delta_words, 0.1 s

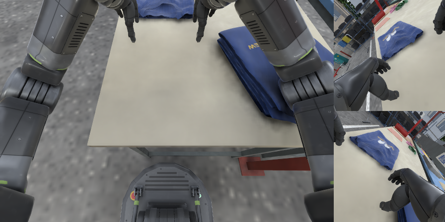R 103 277 426, 0 99 11, 0 -11 99, 69, tips 15 5 124, 21 89 126, 4 89 125, -13 90 122, -28 91 109. L -108 278 425, 0 99 10, 0 10 -99, 69, tips 15 -4 124, 21 -89 125, 4 -89 125, -12 -89 122, -27 -89 109. Base. Head 0 48. Camera 1137, 0 91 41, 100 0 0

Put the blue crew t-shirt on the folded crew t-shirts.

R down 2 away 1 tipaway 0 open 1t500500500i500500500l500500500 L down 1 away 1 tipaway 0 open 1t500500500i500500500m500499500r500500500l500498500 B500500500
